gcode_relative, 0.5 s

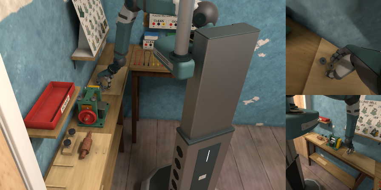R 493 344 25, 3 -4 -100, 75 66 0, 38, tips 15 20 124, 24 73 125, 7 73 125. Base. Camera -790 652 890, 74 -33 -58, -39 -92 2

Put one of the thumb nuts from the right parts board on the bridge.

G91 G1 X0.0 Y0.0 Z0.0 A0.0 B0.0 C0.0 S20.9
M100 (thumb) 0.0 8.7 0.0
M100 (index) 0.0 -9.1 0.1
M100 (middle) 0.0 -10.4 0.0
